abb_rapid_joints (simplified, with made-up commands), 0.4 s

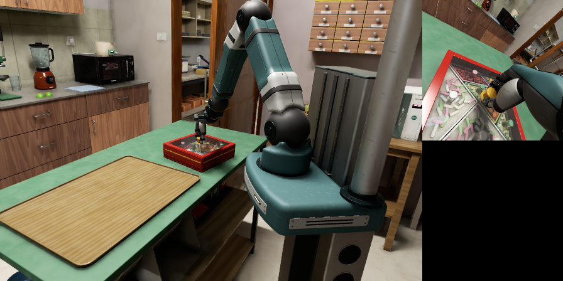R joints 73 31 120 -13 3, 234 -514 87, 6 -7 -100, 25 -97 8, 15, tips 16 33 123, 21 65 126, 4 60 124. Torso joints 620. Base. Camera 354 680 519, -13 -93 -34, -99 12 4
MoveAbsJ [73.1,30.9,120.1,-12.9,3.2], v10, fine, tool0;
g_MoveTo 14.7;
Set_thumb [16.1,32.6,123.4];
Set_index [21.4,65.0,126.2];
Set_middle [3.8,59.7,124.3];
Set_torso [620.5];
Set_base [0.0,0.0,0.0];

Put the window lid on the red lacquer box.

MoveAbsJ [73.0,30.7,120.1,-12.8,3.3], v10, fine, tool0;
g_MoveTo 44.2;
Set_thumb [15.5,16.5,124.1];
Set_index [21.3,78.6,125.4];
Set_middle [3.8,75.2,124.9];
